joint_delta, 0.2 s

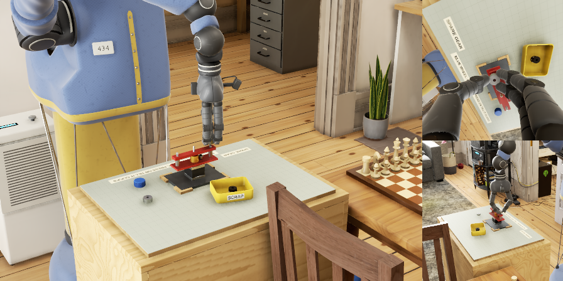R joints 130 10 -124 107 -54 30 -156, 693 51 128, 0 -1 -100, 95 -32 0, 11, tips 0 -17 176, 15 17 178, -15 17 178. Torso joints 526. Camera 2249 -754 894, -81 42 -41, 47 88 -1

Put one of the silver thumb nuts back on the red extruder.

R497500499501501496501489t500507497i500494498m500495498
